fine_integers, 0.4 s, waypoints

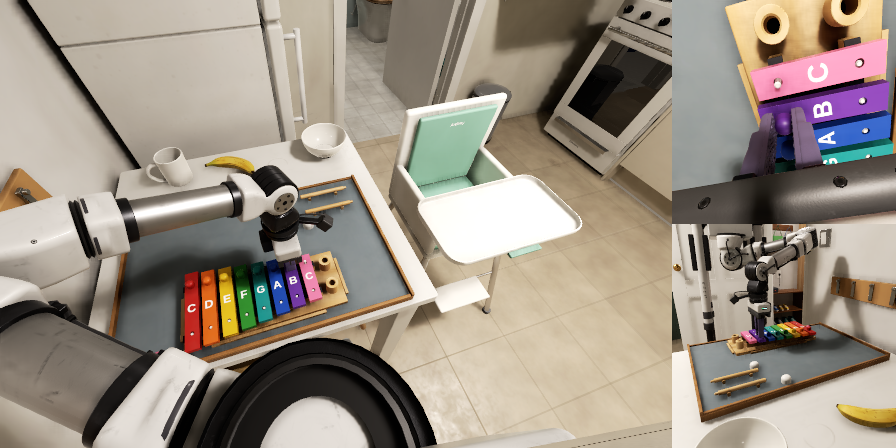R 593 44 81, 0 1 -100, -99 -17 0, 16. Base. Camera 244 -11 646, 61 -9 -79, -14 -99 0
59333,4423,8099,-23953,20261,73,1603,0,0,0

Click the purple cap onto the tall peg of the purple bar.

59332,4427,7499,-23974,20272,27,0,-9,-2,-1
